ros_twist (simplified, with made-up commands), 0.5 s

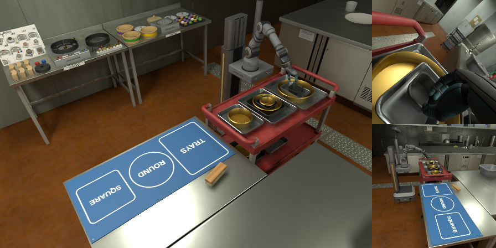R 561 -127 948, 5 0 -100, 100 2 5, 17, tips 13 25 103, 18 54 105, 4 56 105. Base. Camera 1455 -1643 1990, -63 42 -66, 58 81 -5

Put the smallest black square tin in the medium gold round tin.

twist: {linear: {x: 0.001, y: 0.005, z: -0.041}, angular: {x: -0.01, y: -0.01, z: -0.08}}
gripper: {position: 0.024}
thumb: {thumb_x: -0.001, thumb_y: -0.008, thumb_z: 0.002}
index: {index_x: 0.000, index_y: 0.005, index_z: 0.001}
middle: {middle_x: 0.000, middle_y: 0.005, middle_z: 0.002}
cmd_vel: {linear: {x: 0.000, y: 0.000}, angular: {z: 0.000}}
